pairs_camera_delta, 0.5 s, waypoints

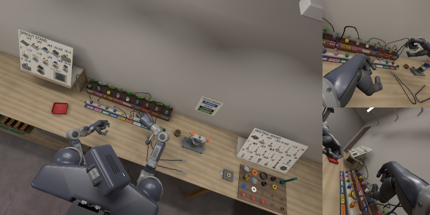R -160 76 1351, -59 -17 79, -41 -79 -46, 12, tips 17 28 106, 17 66 107, 7 44 75, -10 40 66, -21 39 60. L -363 153 1338, 75 42 50, -13 84 -52, 11, tips 18 -28 106, 17 -66 108, 6 -43 74, -10 -40 66, -21 -39 60. Base. Camera 1471, 15 -51 -85

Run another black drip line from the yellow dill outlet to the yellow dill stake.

R: position x=+52 y=+88 z=+131 rotation rx=+11.2 ry=+14.9 rz=-30.3 grip=+1 thumb thumb_x=+0 thumb_y=+0 thumb_z=+0 index index_x=+0 index_y=+0 index_z=+0 middle middle_x=+0 middle_y=+0 middle_z=+0 ring ring_x=+0 ring_y=+0 ring_z=+0 little little_x=+0 little_y=+0 little_z=+0 | L: position x=+0 y=+0 z=+0 grip=+1 thumb thumb_x=+0 thumb_y=+0 thumb_z=+0 index index_x=+0 index_y=+0 index_z=+0 middle middle_x=+0 middle_y=+0 middle_z=+0 ring ring_x=+0 ring_y=+0 ring_z=+0 little little_x=+0 little_y=+0 little_z=+0 | base forward=+0 left=+0 turn_left=+0.0
